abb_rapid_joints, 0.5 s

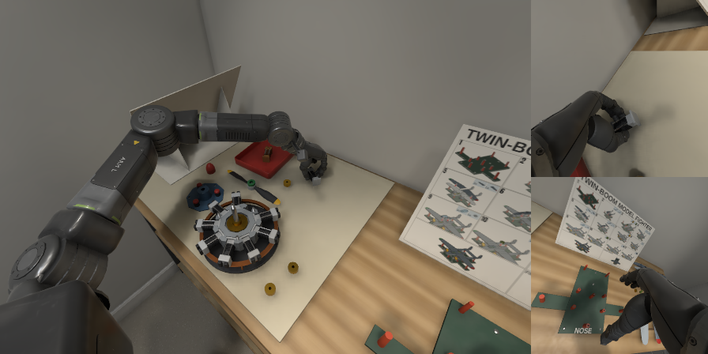R joints 114 49 -66 103 -103 99 -131, 527 -231 1074, 0 0 -100, 100 0 0, 96, tips 15 -12 123, 21 106 124, 4 106 125, -13 107 122, -28 104 102. L joints 118 51 -118 76 93 -44 20, 661 346 864, 0 0 -100, -99 13 0, 17, tips 16 -29 124, 24 -60 125, 7 -63 125, -10 -40 60, -21 -40 54. Torso joints 178. Base. Camera 295 -106 1398, 30 67 -68, 88 -47 -8
T_ROB_R: MoveAbsJ [113.8,49.5,-66.4,102.7,-103.2,98.6,-130.8], vmax, fine, tool0;
T_ROB_R: g_MoveTo 96.0;
T_ROB_R: Set_thumb [14.9,-12.0,123.1];
T_ROB_R: Set_index [21.1,105.6,124.2];
T_ROB_R: Set_middle [3.9,106.3,125.3];
T_ROB_R: Set_ring [-12.5,106.7,121.6];
T_ROB_R: Set_little [-28.1,104.4,102.2];
T_ROB_L: MoveAbsJ [118.1,50.5,-118.0,76.0,92.7,-44.3,19.9], vmax, fine, tool0;
T_ROB_L: g_MoveTo 17.3;
T_ROB_L: Set_thumb [15.6,-29.5,123.8];
T_ROB_L: Set_index [24.1,-60.5,125.3];
T_ROB_L: Set_middle [7.5,-63.1,124.9];
T_ROB_L: Set_ring [-9.5,-39.9,59.5];
T_ROB_L: Set_little [-20.9,-39.8,53.9];
Set_torso [177.9];
Set_base [0.0,0.0,0.0];

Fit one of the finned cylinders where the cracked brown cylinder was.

T_ROB_R: MoveAbsJ [113.6,49.6,-66.5,102.8,-103.3,98.5,-130.8], vmax, fine, tool0;
T_ROB_L: MoveAbsJ [121.8,50.9,-117.0,79.1,92.0,-48.4,22.4], vmax, fine, tool0;
T_ROB_L: g_MoveTo 2.5;
T_ROB_L: Set_thumb [18.1,-54.5,114.8];
T_ROB_L: Set_index [21.6,-47.0,120.3];
T_ROB_L: Set_middle [5.5,-50.6,119.9];
T_ROB_L: Set_ring [-10.0,-41.3,56.7];
T_ROB_L: Set_little [-20.9,-40.4,51.8];
Set_torso [178.9];
Set_base [-0.1,-0.2,0.0];
